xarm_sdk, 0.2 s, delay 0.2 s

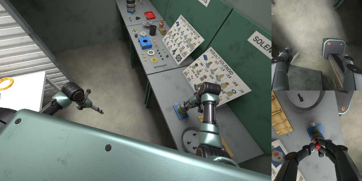R 488 -266 941, 0 3 -100, -24 97 3, 7, tips 0 -13 146, 12 11 147, -12 13 147. L 293 359 979, 0 0 -100, 0 -100 0, 126, tips 0 75 145, 12 -74 147, -12 -74 147. Base. Camera 118 18 1660, 49 12 -86, 25 -97 0
right.set_servo_cartesian([487.5, -265.8, 941.0, 178.1, 0.2, -166.2])
right.set_gripper_position(50)
right.move_thumb(0.0, -12.8, 145.8)
right.move_index(11.5, 10.9, 146.5)
right.move_middle(-11.5, 12.5, 147.2)
left.set_servo_cartesian([293.1, 359.2, 979.3, -179.9, -0.1, 0.1])
left.set_gripper_position(850)
left.move_thumb(0.0, 75.1, 145.4)
left.move_index(11.5, -74.1, 146.5)
left.move_middle(-11.5, -74.1, 146.5)
base.move(0.0, 0.0, 0.0)

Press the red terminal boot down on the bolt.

right.set_servo_cartesian([487.7, -266.0, 963.0, 178.1, 0.1, -166.2])
right.set_gripper_position(0)
right.move_thumb(0.0, -6.6, 143.7)
right.move_index(11.5, 7.9, 145.5)
right.move_middle(-11.5, 6.4, 145.1)
left.set_servo_cartesian([293.2, 359.3, 979.2, -179.9, -0.1, 0.1])
